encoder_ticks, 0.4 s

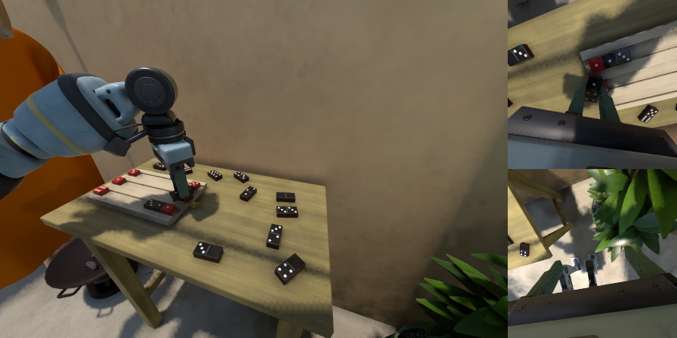R joints 161 43 -73 106 -61 115 -108, 484 -209 174, 0 0 -100, 0 -100 0, 110. L joints 146 58 -77 106 102 -109 25, 544 313 60, 0 0 -100, 44 90 0, 23. Torso joints 76. Base. Camera 313 35 296, 80 33 -50, 38 -92 0
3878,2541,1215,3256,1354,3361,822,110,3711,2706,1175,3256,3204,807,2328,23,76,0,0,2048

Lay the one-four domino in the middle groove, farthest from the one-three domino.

3874,2542,1213,3258,1351,3359,821,110,3700,2779,1182,3215,3173,788,2006,0,78,0,0,2048
